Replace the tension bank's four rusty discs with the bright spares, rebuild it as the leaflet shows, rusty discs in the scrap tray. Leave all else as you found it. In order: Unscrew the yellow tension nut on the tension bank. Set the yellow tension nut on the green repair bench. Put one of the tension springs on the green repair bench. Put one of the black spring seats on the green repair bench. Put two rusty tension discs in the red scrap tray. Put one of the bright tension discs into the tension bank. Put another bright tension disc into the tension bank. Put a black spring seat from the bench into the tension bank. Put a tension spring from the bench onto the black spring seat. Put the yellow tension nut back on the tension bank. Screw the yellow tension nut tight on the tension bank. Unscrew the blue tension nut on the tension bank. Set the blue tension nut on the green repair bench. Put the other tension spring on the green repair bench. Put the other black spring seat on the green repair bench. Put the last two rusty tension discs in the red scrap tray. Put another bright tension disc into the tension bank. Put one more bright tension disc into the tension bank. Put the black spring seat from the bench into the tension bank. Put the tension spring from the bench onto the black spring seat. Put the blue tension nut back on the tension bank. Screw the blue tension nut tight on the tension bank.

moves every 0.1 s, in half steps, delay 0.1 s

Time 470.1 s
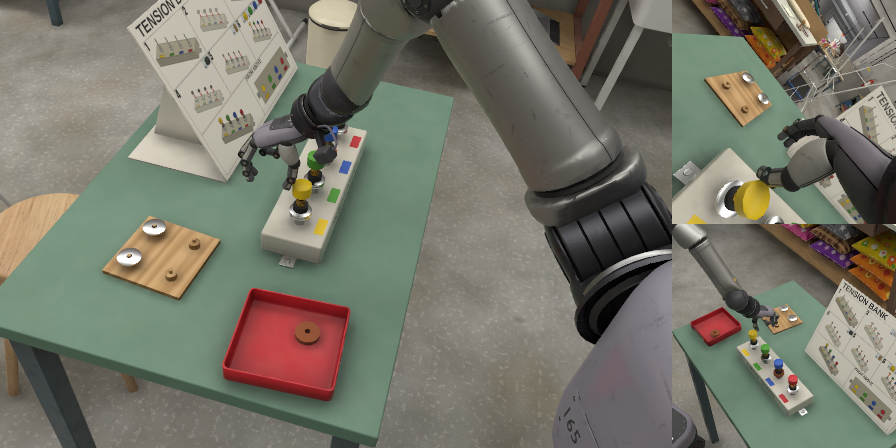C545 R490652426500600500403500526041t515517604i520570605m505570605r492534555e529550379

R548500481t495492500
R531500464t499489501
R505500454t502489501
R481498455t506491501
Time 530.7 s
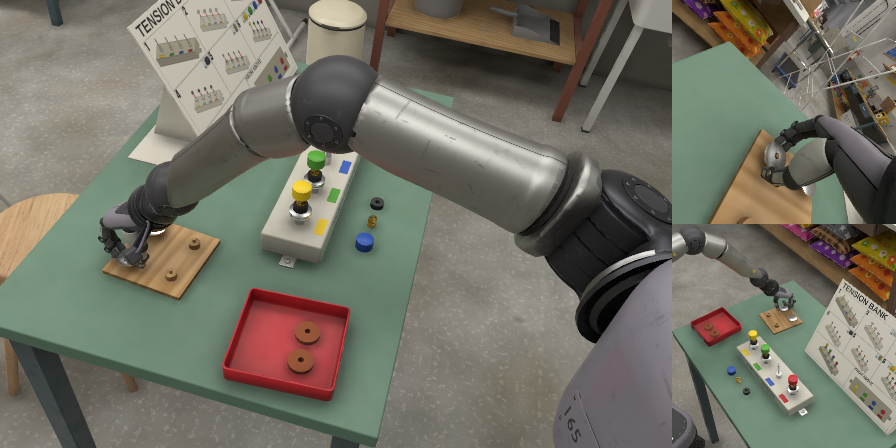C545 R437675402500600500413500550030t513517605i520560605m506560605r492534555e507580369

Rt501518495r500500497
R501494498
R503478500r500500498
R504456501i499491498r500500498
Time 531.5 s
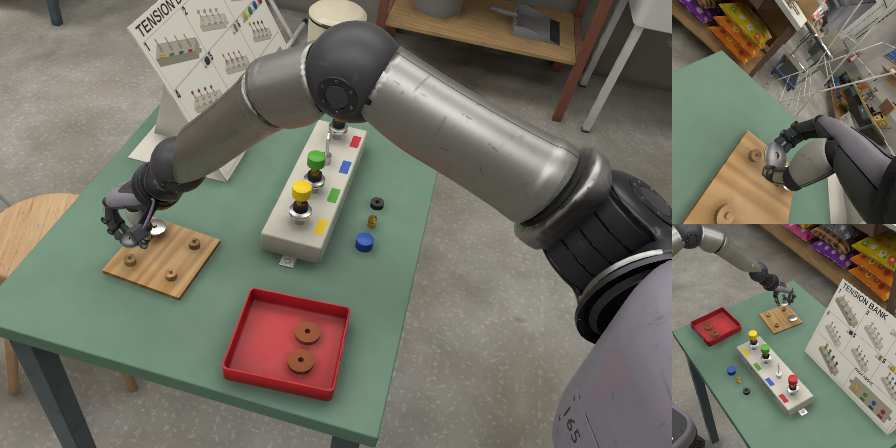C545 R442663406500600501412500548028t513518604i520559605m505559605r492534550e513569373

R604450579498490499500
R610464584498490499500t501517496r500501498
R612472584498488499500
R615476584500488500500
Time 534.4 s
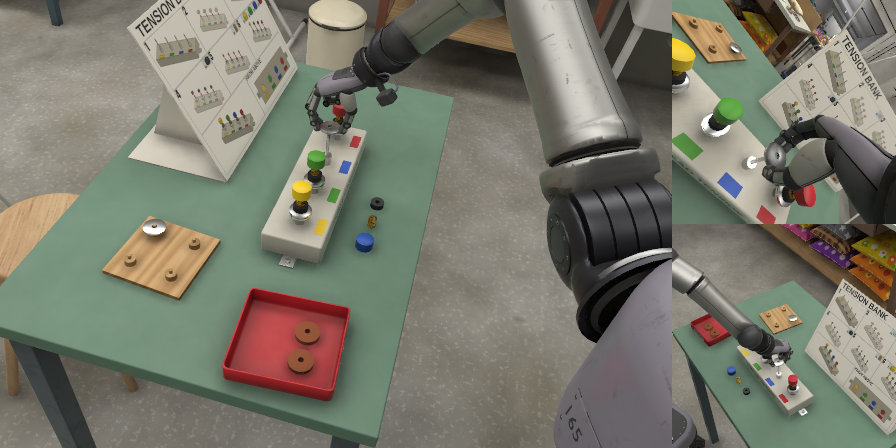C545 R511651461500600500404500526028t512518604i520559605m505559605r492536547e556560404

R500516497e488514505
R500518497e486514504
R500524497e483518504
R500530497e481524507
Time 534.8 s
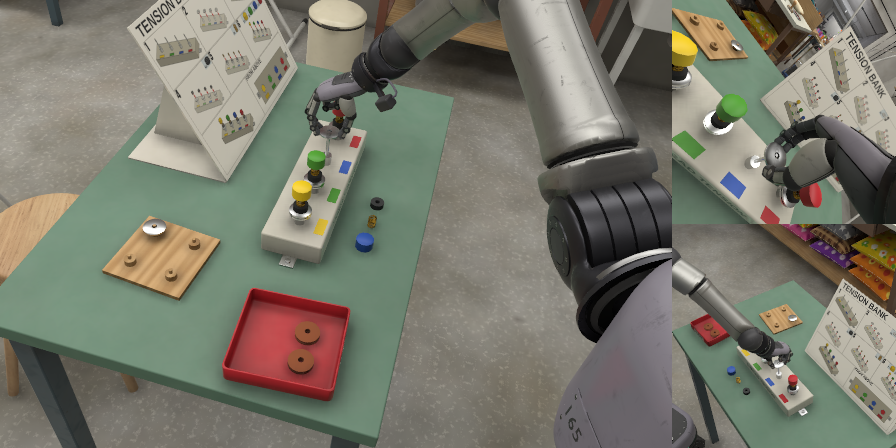C545 R511654461500600500404500526028t512518604i520559605m505559605r492536547e554562405

R500540497e478530510
R498546499e480534511
R498546499e484536513
R501540498e487534512
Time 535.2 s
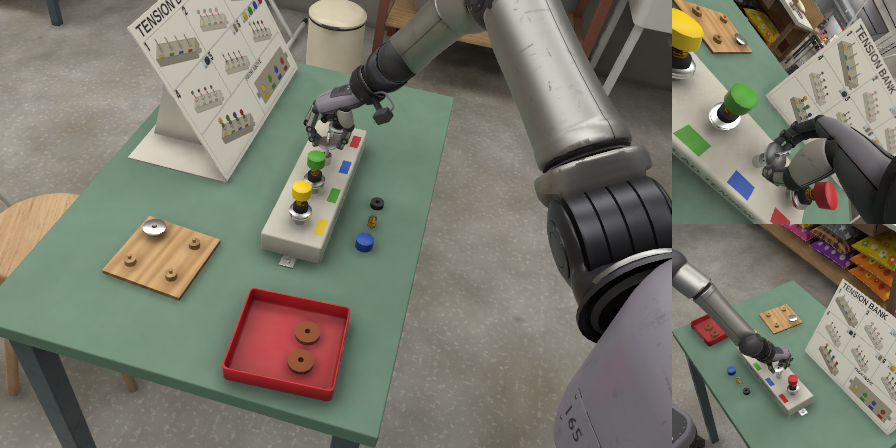C545 R511661461500600500404500526028t512518604i520559605m505559605r492536547e551566406

R503528497
Ri498490498m501492498r500501500
hold
hold
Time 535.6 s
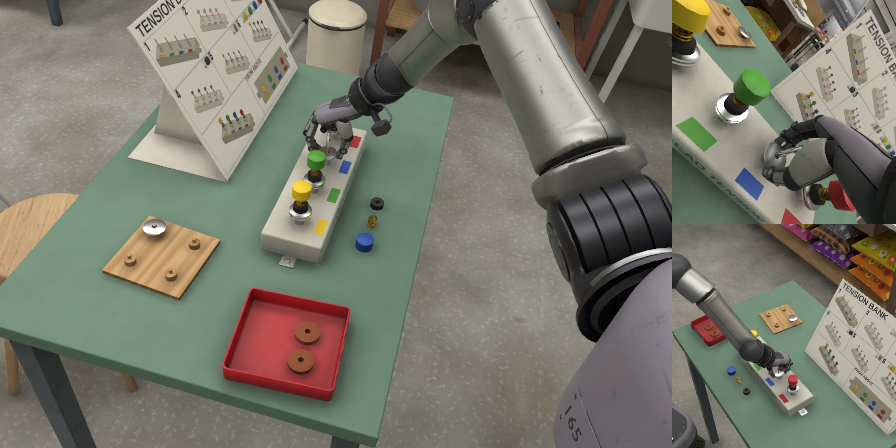C545 R511665461500600500404500526028t512518604i520559605m506559606r492536547e550568407

hold
Rt501513497i499493498m500494498
Rt500504499i500497499m500498499
Rt500499500i500501500m500501500
Rt500498500i500502500m500502500
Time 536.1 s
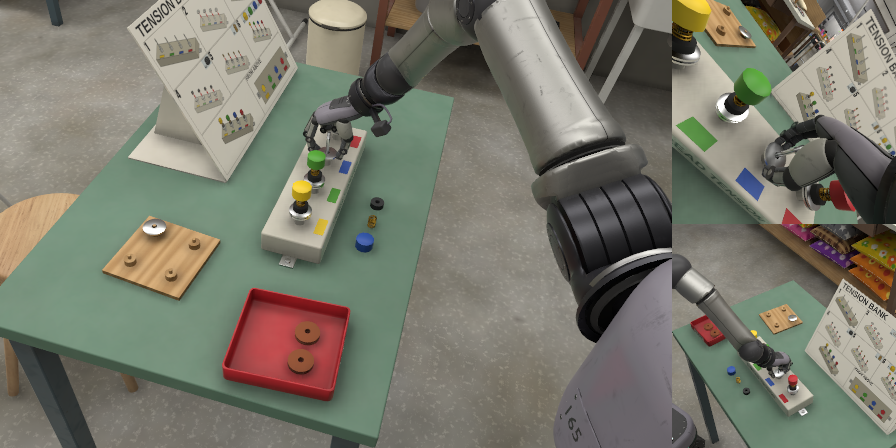C545 R511665461500600500404500526030t512518604i520560605m506560606r492537547e550569407

Rt500497500i500503500m500503500
Rt500496500i500504500m500504500
Rt500495500i500505500m500506500r500498503
R498498499t500497500m500504500r500497505
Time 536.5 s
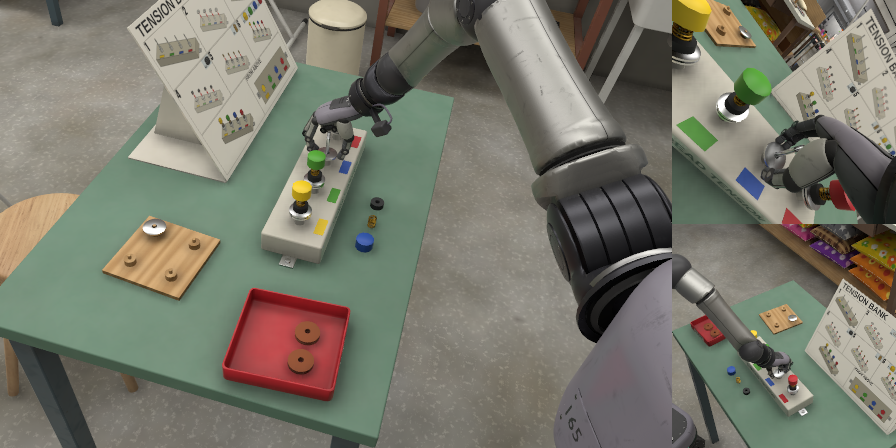C545 R511665461500600500404500526037t512514604i520564605m506564606r492537547e550569407

Rr500498505
Rr500499505
R500496497r500500504
R500476497
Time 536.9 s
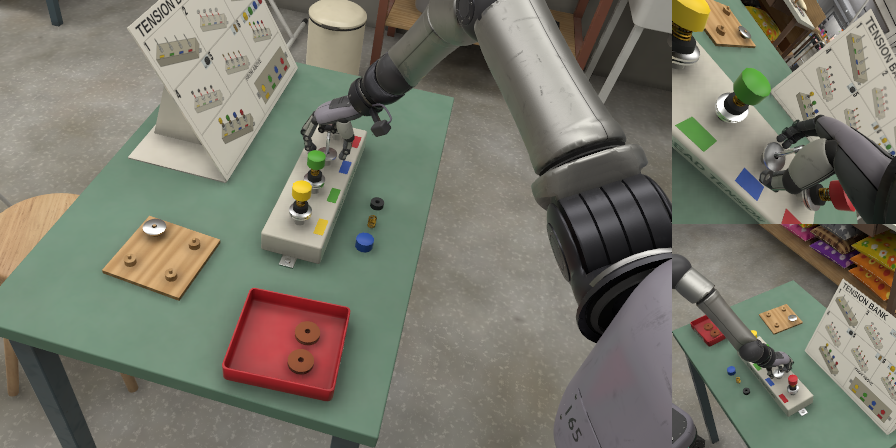C545 R511665461500600500404500526042t512512604i520567605m506567606r492534553e550569407

R497452495500502500500e481470479
R479422485500504500500e462450459
R457408471500508500500
R424420450500510500500
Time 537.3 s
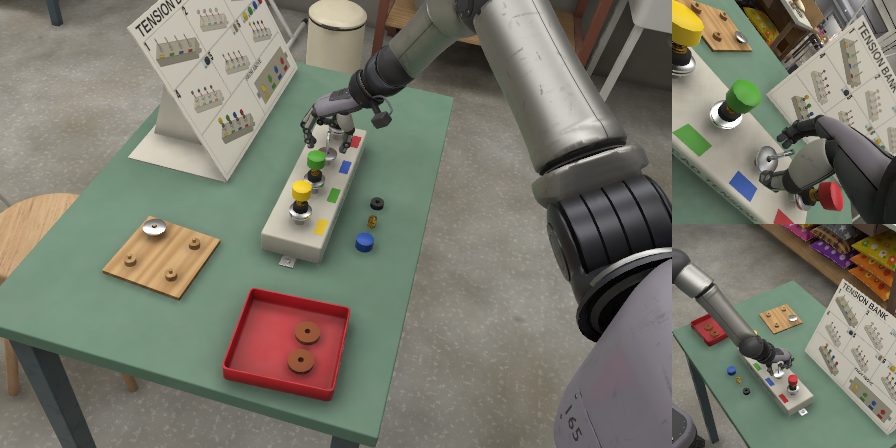C545 R510658460500600500404500528042t512512604i520567605m506567606r492534555e546562402

R399448434500512500500
R384484423500512500500
R378510418500512500500
R375528415500512500500
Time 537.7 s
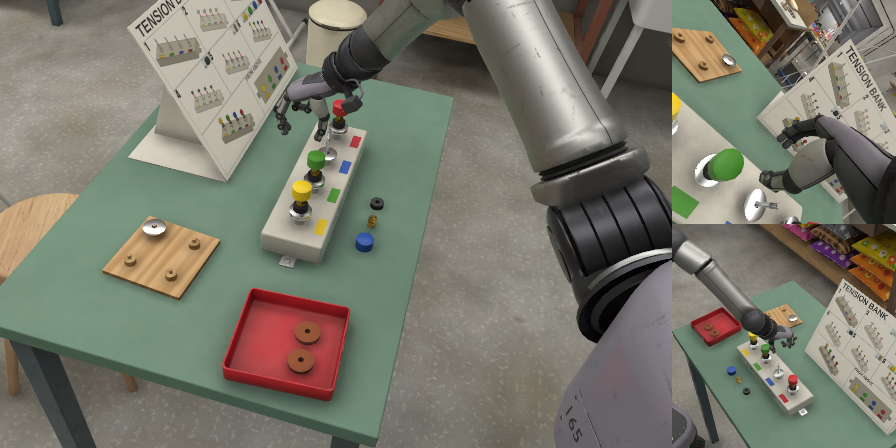C545 R494650450500600500406500534042t512512604i520567605m506567606r492534555e539556394

R373534417500512500500
R373538417500512500500
R375538418500514500500
R375538418500514500500
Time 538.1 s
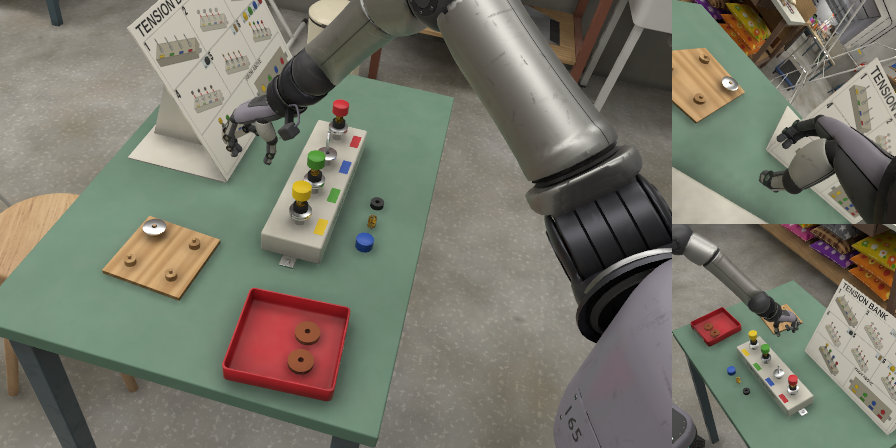C545 R475655438501600500408500540042t512512604i520567605m506567606r492534555e528560388

R375540418500514503500
R378540418500512503500
R382542422500512503500
R404540433
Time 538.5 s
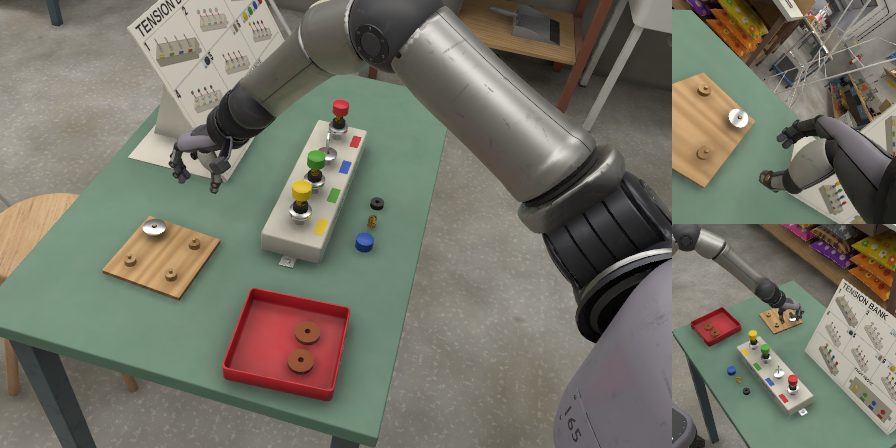C545 R455662426500600500411500547042t512512604i520567605m506567606r492534555e515569377

R428538448500506500500
R458526466499504502500
R480514483
hold
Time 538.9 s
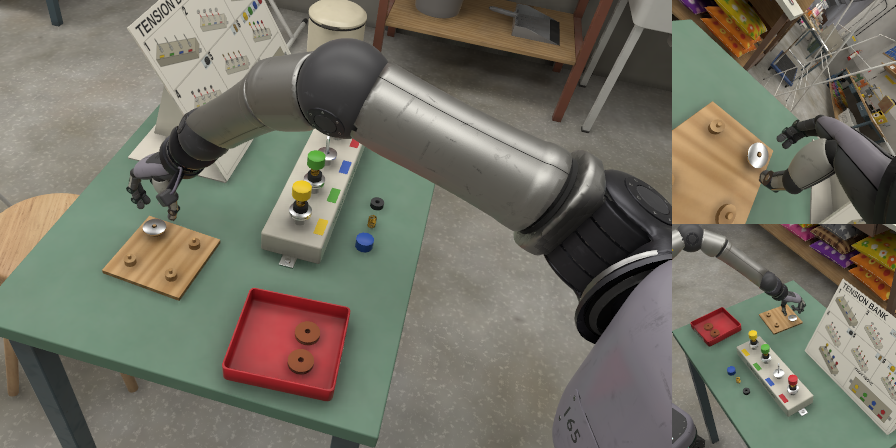C545 R444667419500600500413500550042t512512604i520567605m506567606r492534555e508578369

hold
hold
hold
R501512498
R501526498
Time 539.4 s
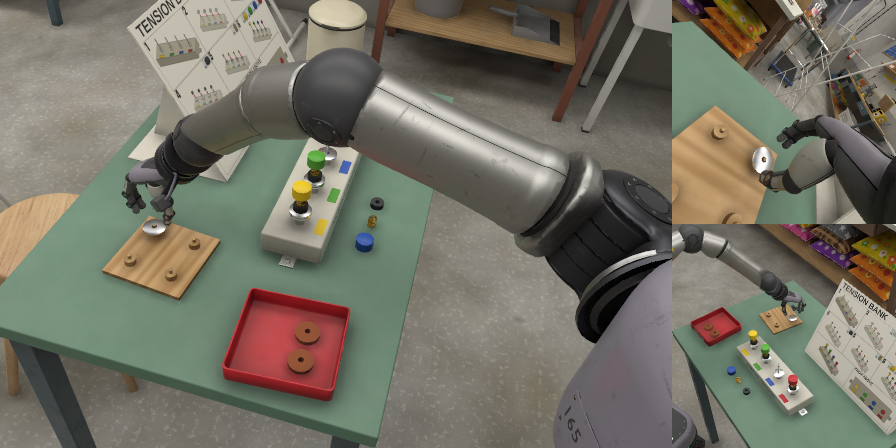C545 R443668418500600500413500550042t512512604i520567605m506567606r492534555e508578369

R501538498e493534502
R501540498e493536502
R501528498e496526502
Re499514504
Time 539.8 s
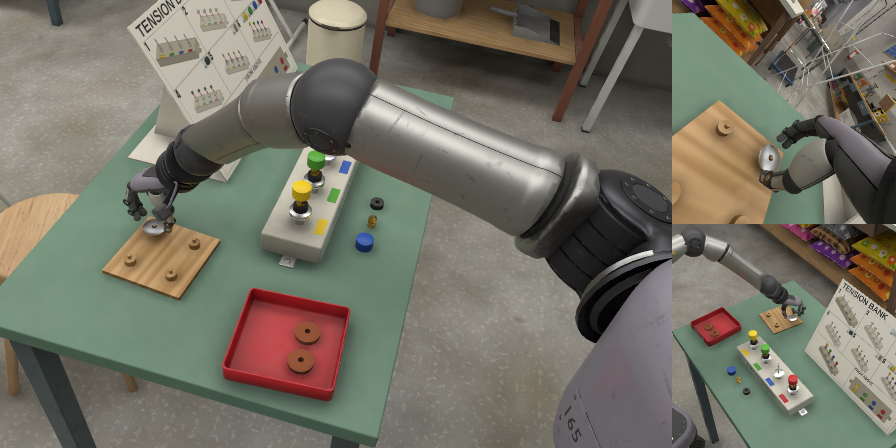C545 R443674418500600500413500550042t512512604i520567605m506567606r492534555e507583369

hold
hold
hold
R501498498t501504500i500496500m499495499
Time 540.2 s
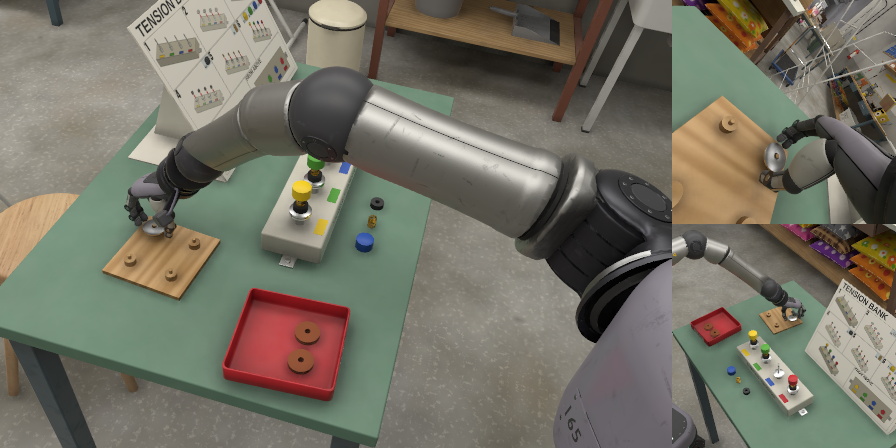C545 R443675418500600500413500550042t512512604i520567605m506567606r492534555e507584370

Rt501511500i500489500m499489499
Rt501505500i500498500m500497499
Rt500501500i500498500m500498500
Rt500503499i500497499m500498499
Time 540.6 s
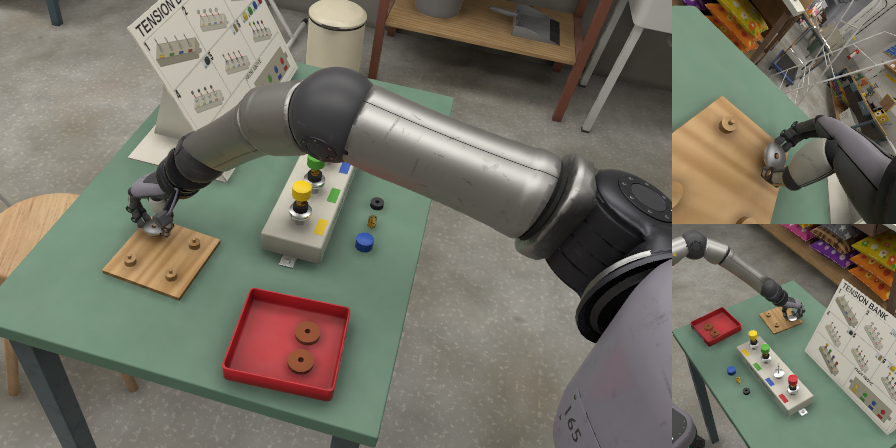C545 R443675418500600500413500550033t513516604i520562606m505562605r492534555e507584370

Rt500510498i500493499m500494499r500500498
Rt501516496i499491498m500492498
Rt501516496r500500497
R501494498t502517496i499491498m500492498
R501480498r500500498
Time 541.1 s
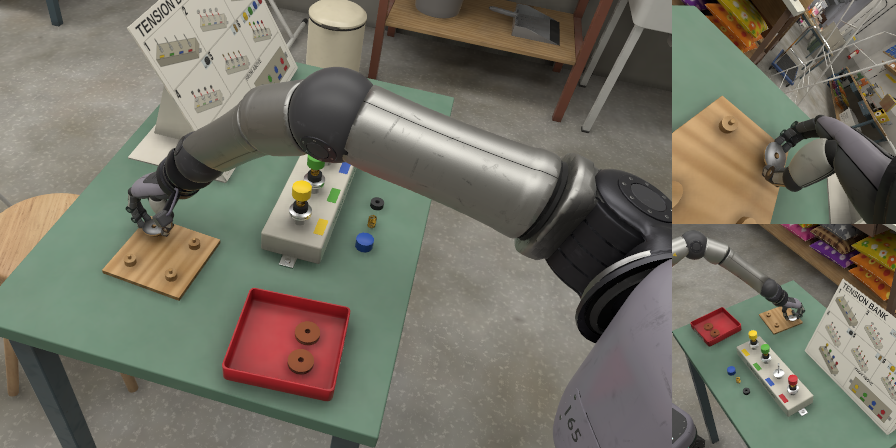C545 R443675418500600500413500550028t513518604i520560605m505559605r492534553e507584370

R506460500r500500498
R522444511500498500500r500500498
R546438526501494498500
R574442546500492500500r500500498
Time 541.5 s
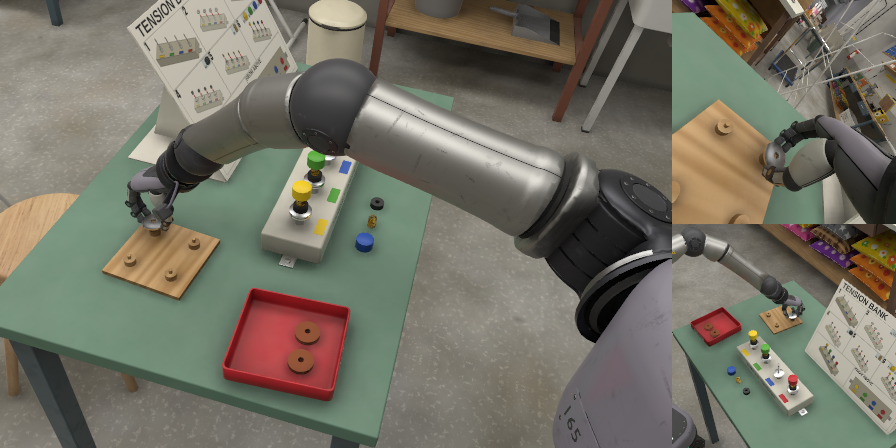C545 R444670419500600500413500549028t513518604i520559605m506559605r492534550e509577371

R598450558500490500500
R613458566500488500500
R617462567500486500500r500501498
R620464566498486499500e586452569
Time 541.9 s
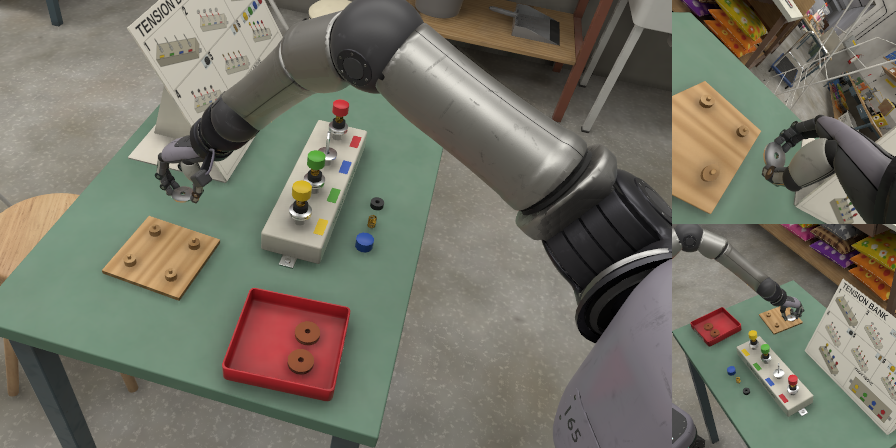C545 R459662429500600500411499545028t513518604i520559605m506559605r492534549e522565385

R618464565498486499500e576460553
R620464566498488499500e568466540
R620464569500488500500r500501500e563472534
R619464571500488500500
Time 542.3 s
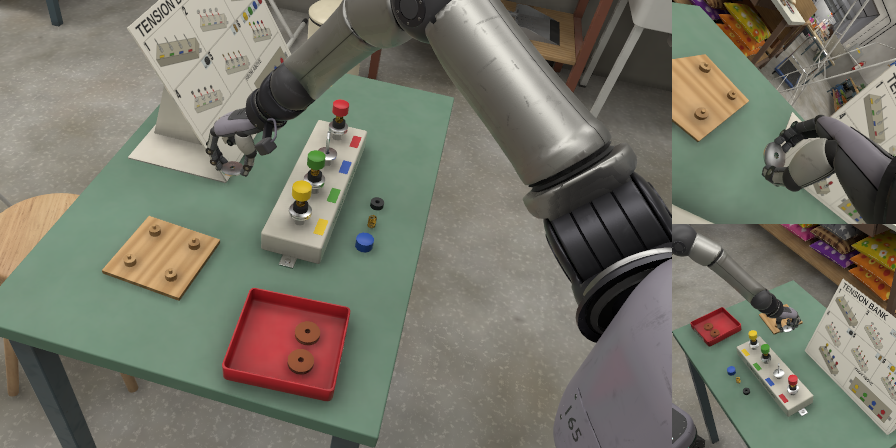C545 R477656439500600500408500538028t513518604i520559605m506559605r492535547e534559392

R619464571500488500500
R619462571501488498500
R617464570501488498500
R610472566501488498500
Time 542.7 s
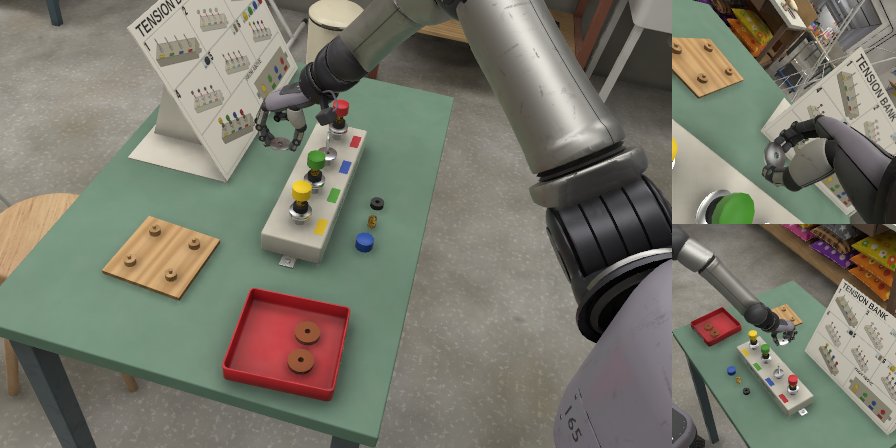C545 R493651449499600500405499533028t513518604i520559605m506559605r492536547e540557396

R596486557498490499500
R570504542500492500500
R543520524
R521520510
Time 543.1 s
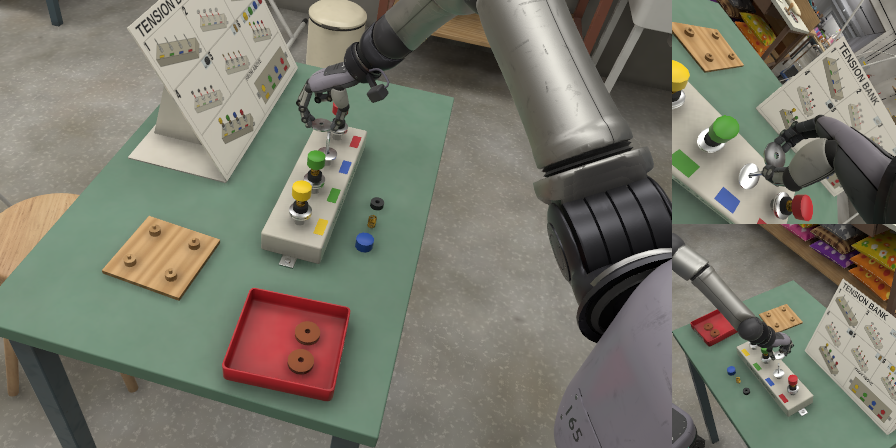C545 R509649460500600500404500527028t513518604i520559605m506559605r492536547e548559401

hold
R501504498
hold
hold
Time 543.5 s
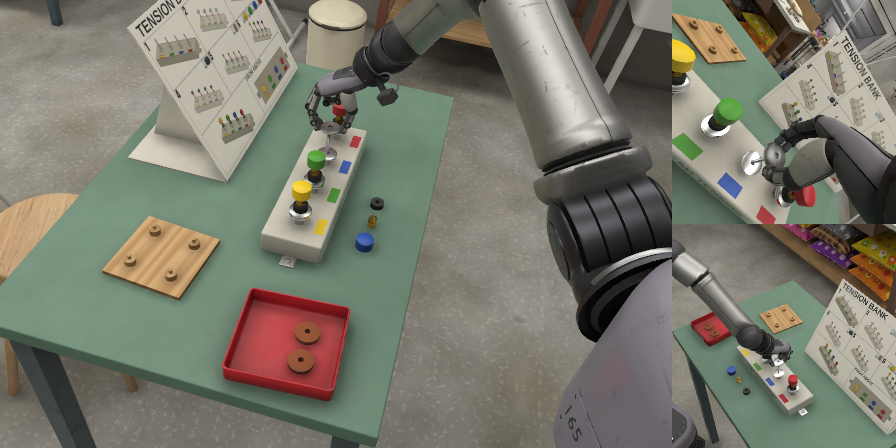C545 R511651461500600500403500526028t513518604i520559605m506559605r492536547e548560402

hold
R500500497
R498500499
R498504499
R500510500
R501514498t503516496i498491498
R501518498
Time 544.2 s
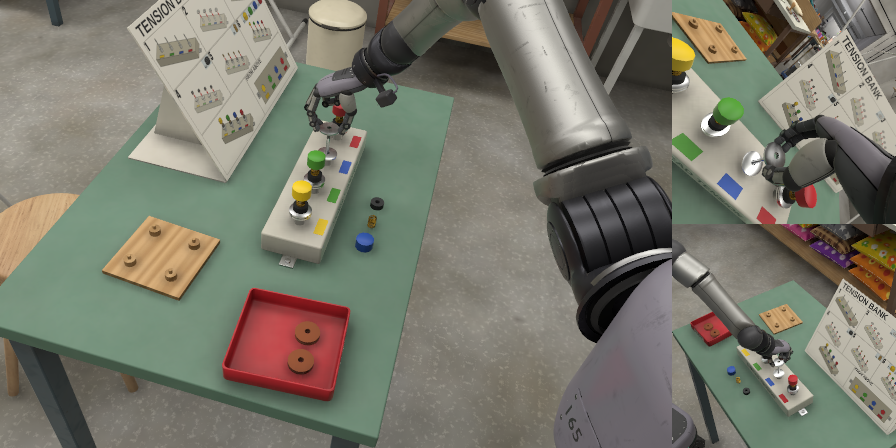C545 R511652461500600500403500526028t513518604i520559605m506559605r492536547e549561402

R501522498
R500528497e494522510
R500534497e497526513
R500540497
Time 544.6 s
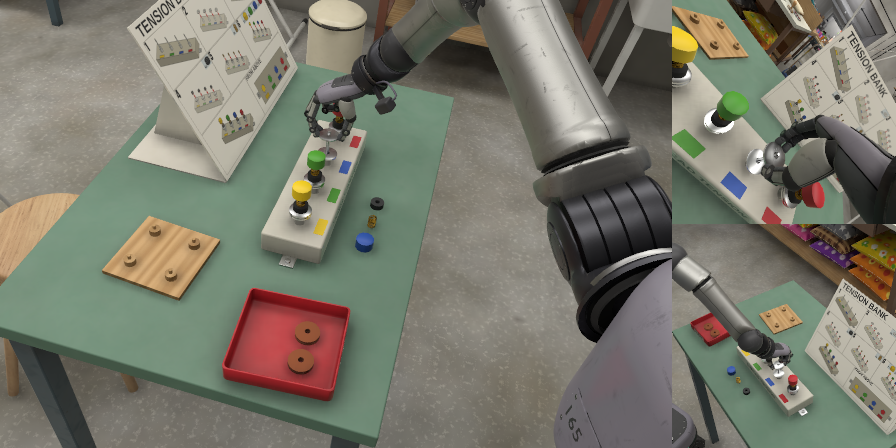C545 R511656461500600500403500526028t514518604i519560605m506559605r492536547e548563404

R500540497
R501536498t500516496
R501524498
R500512497
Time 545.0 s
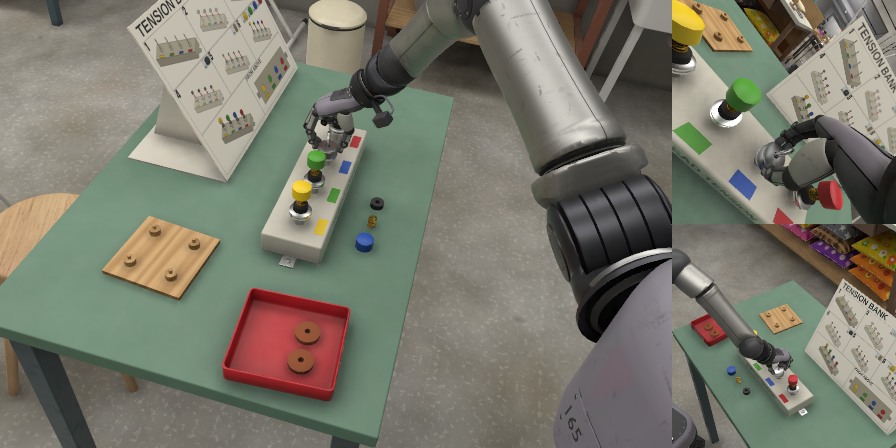C545 R511662461500600500403500526028t514518604i519560605m506559605r492536547e549567406

hold
hold
hold
Rt500508499i500495500m500496499
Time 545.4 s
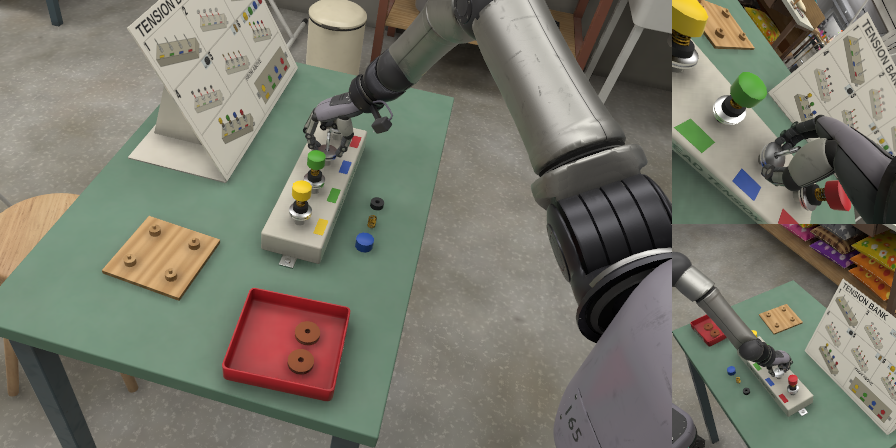C545 R511663461500600500403500526028t514518604i519560605m506559605r492536547e549568406

Rt501500500i500499500m500499500
Rt500499500i500502500m500501500
Rt500498500i500503500m500503500
Rt500497500i500504500m500504500
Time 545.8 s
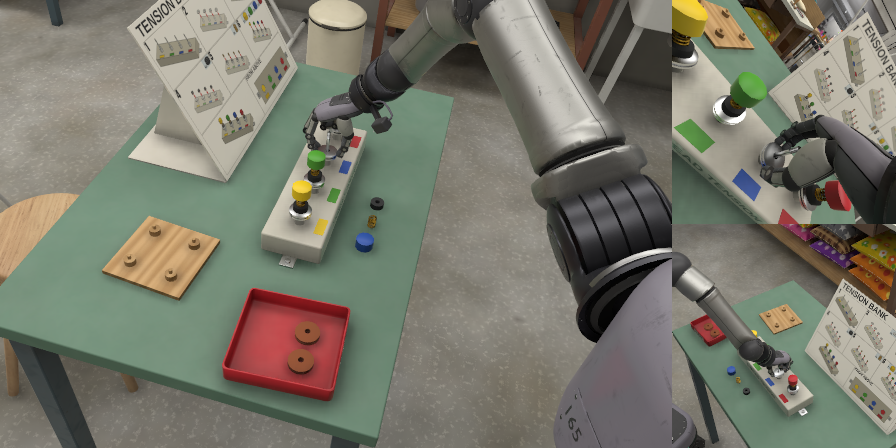C545 R511663461500600500403500526032t514516604i520562606m506560605r492536547e549568406

Rt499495500i500505500m500506500r500499502
Rt499497500r500499504
Rr500498505
Rr500499505
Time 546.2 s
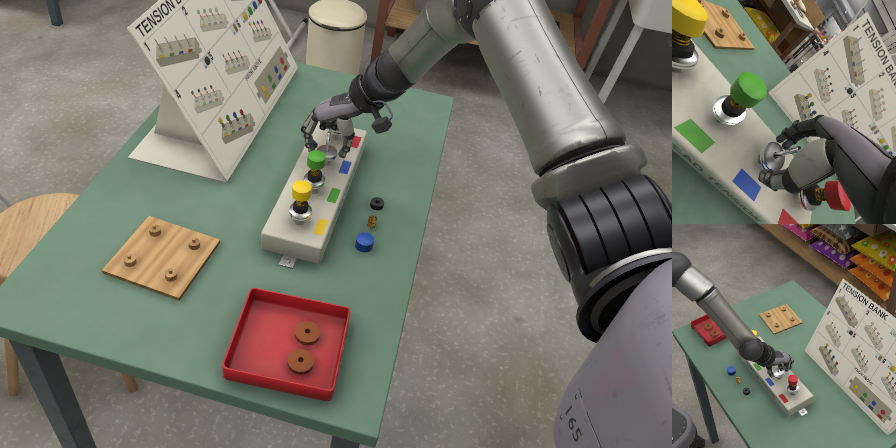C545 R511663461500600500403500526041t513512604i520566606m506566605r492535551e549568406

Rr500499504
R501488498r500500503
R501466498
R504436495
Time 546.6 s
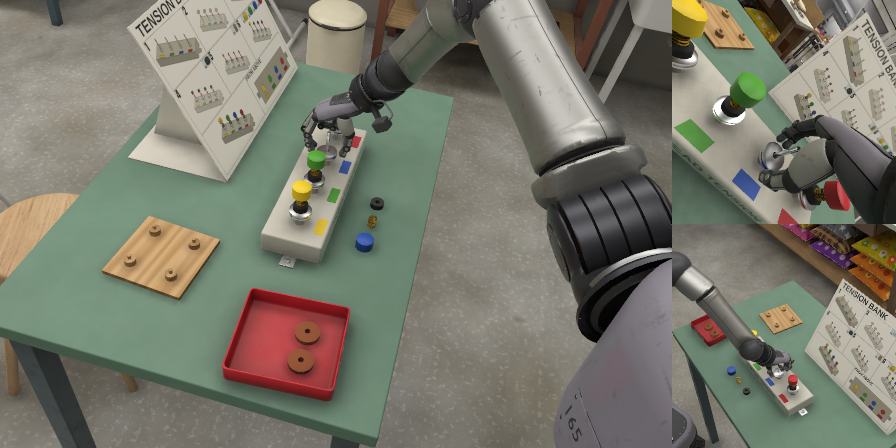C545 R511662461500600500403500526042t513512604i520566606m506566605r492534555e549567406

R508406491e473444458
R520398483e474436451
R536414473e474442451
R551454465e485458463
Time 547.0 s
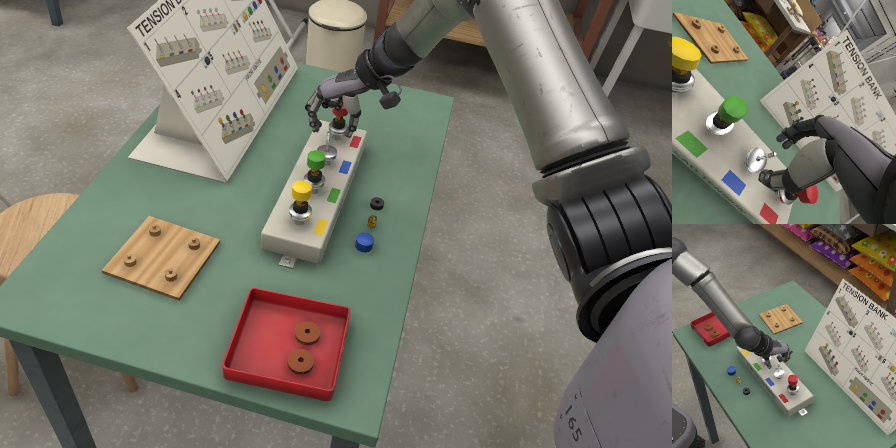C545 R513648459500600500403499526042t513512604i520566606m506566605r492534555e546557399

R564502457498500499500e489480480
R569544454e496502499
R573572452e497520513
R573590452e500534524
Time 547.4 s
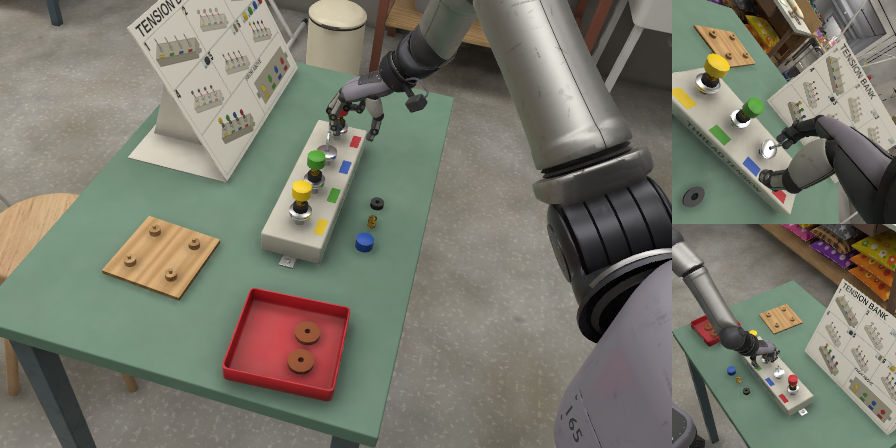C545 R523652452500600500403500526042t513512604i520566606m506566605r492534555e545555397

R572602454e510546535
R561600460
R543588469
R525562480
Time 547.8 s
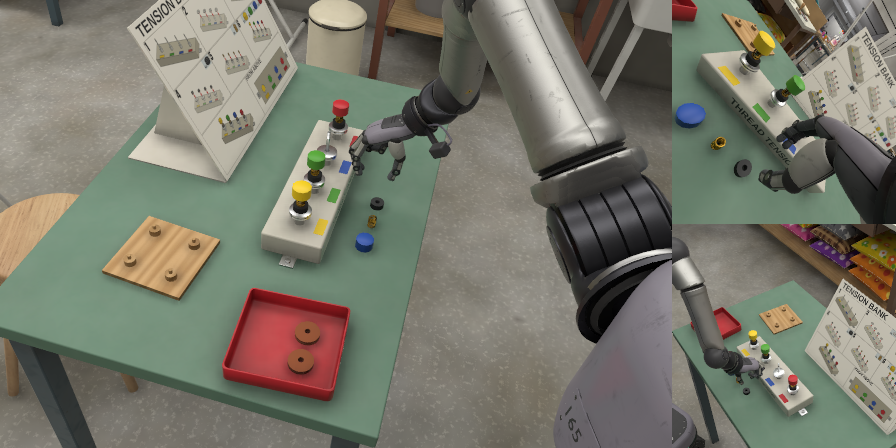C545 R533667446500600500403500526042t513512604i520566606m506566605r492534555e547562402

R512536489
hold
hold
hold
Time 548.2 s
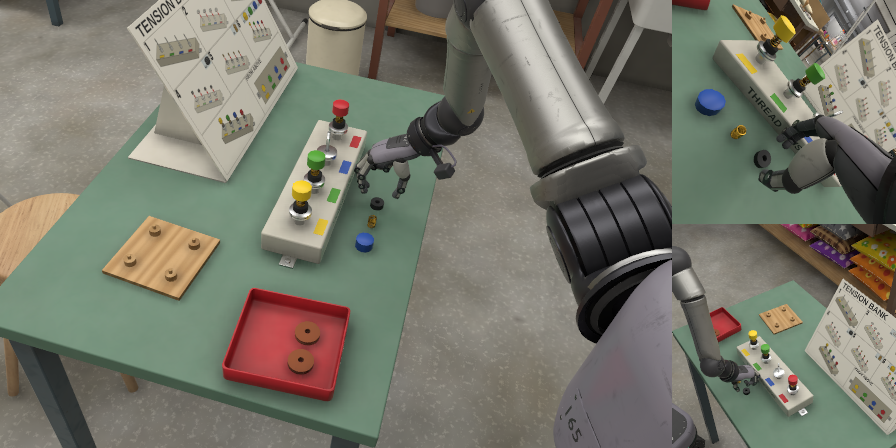C545 R535672445500600500403500526042t513512604i520566606m506566605r492534555e548565404

hold
R497512497t500504500i500496500m500496500
R497526497t500505500i500498500m500498500
R497536497t500503500i500497500m500497500
R500538497t500505499i500497499m500497499
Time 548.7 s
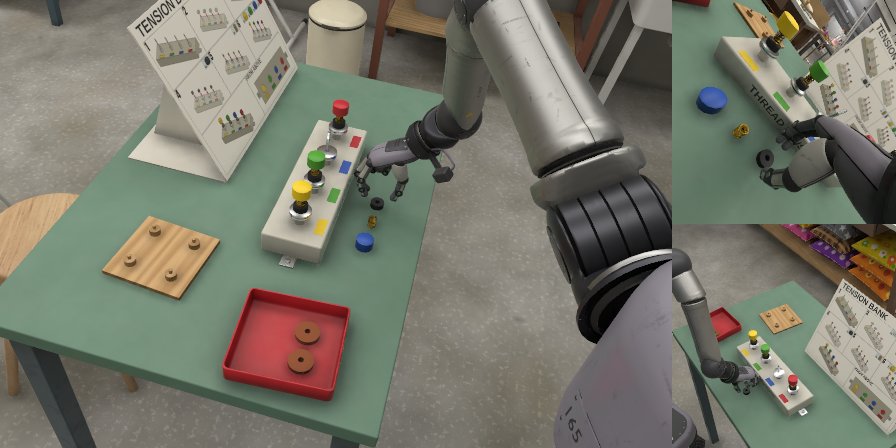C545 R535675445500600500403500526036t513516604i520564606m506564605r492534555e549567406

R500528497t500511498i500493499m500494498r500500498
Rt500503500i500498500m500498500r500500501
Rt499497501i500501501m500501501r500500501
hold
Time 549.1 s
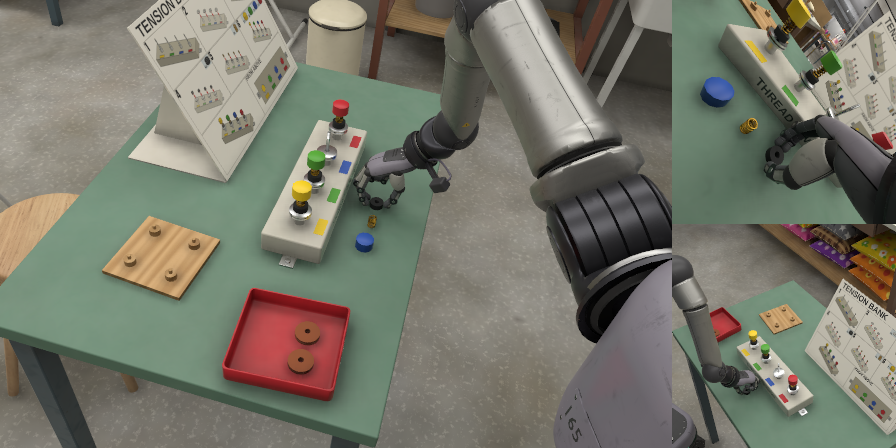C545 R535678445500600500403500526027t513520604i520560605m506561605r492534555e550570407

hold
Rt500505500i500494500m500495500
hold
Ri500493500m500495500
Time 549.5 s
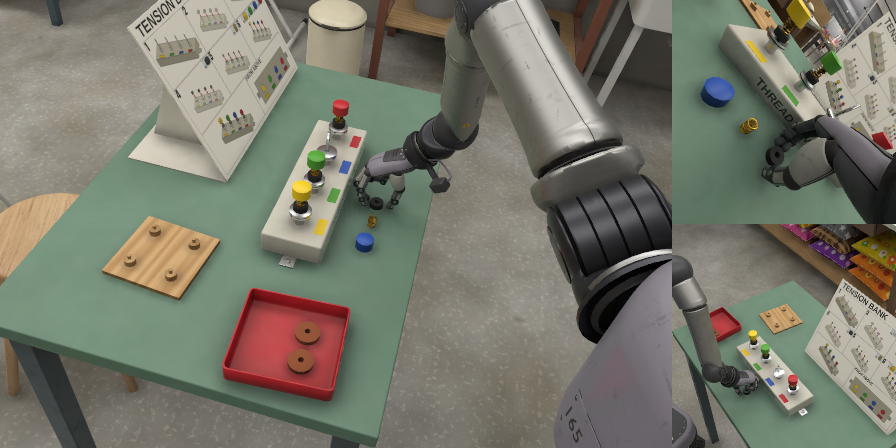C545 R534678445500600500403500526025t512521605i520558606m506558605r492534556e550570407

Rt500505500i500494500m500495500
Rt500504500m500495500
Rt500499500i500497499m500498500
Rt501504499i499495499m500498499r500500499
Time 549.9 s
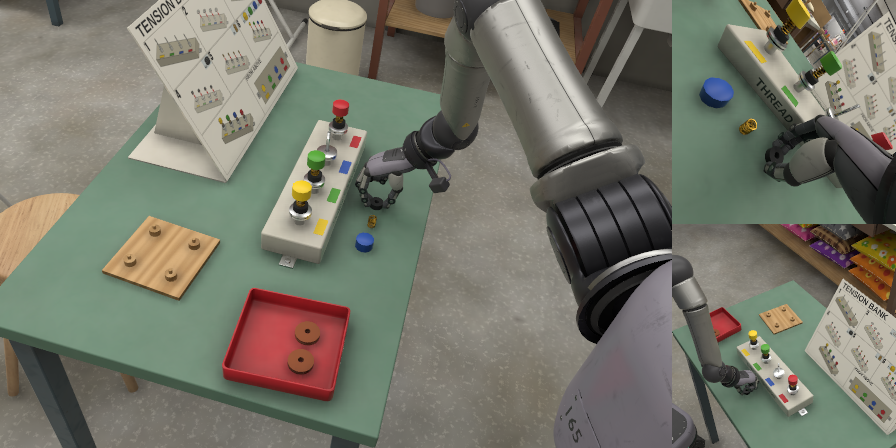C545 R534678445500600500403500526019t512523605i520554606m506554606r492534556e550570407

Rt501510497i499494498m499497498r500500497
Rt501514496i499493498m499496498
hold
R501488498i499492498m500494498r500500498
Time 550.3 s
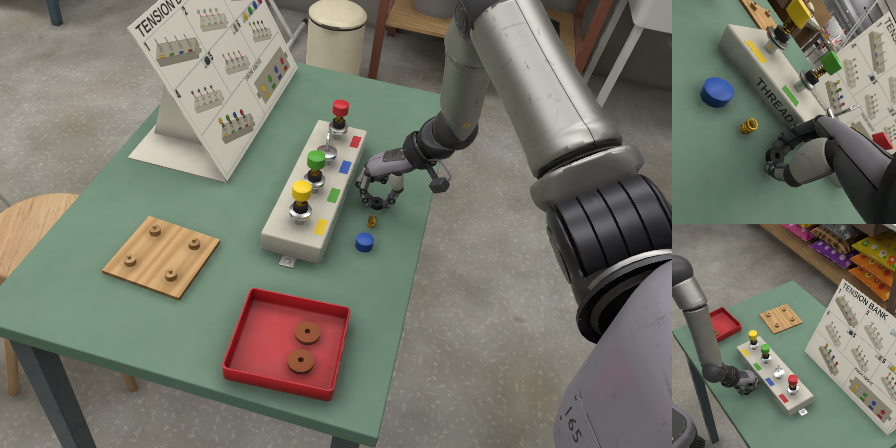C545 R534678445500600500403500526017t512524604i520553606m505554605r492534553e550570407

R500466500r500500498
R490436505t502510497i499494498m500495498r500500498
R474404515t501508498m500496499r500500498
R455388525r500500498
